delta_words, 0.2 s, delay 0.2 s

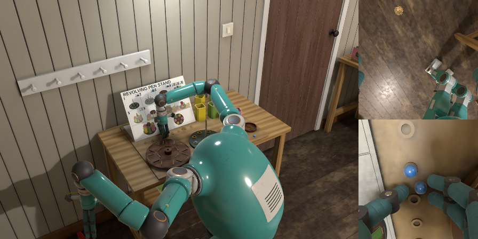R -139 1181 1643, -1 100 -1, 47 0 -88, 22, tips 0 -20 146, 12 19 147, -12 19 147. L -350 989 852, 0 100 0, -3 0 100, 126, tips 0 75 145, 12 -74 147, -12 -74 147. Base. Camera 1998, -2 55 84, 100 3 0

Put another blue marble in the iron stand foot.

R down 8 close 18t500510500i500490500m500492500 L right 0
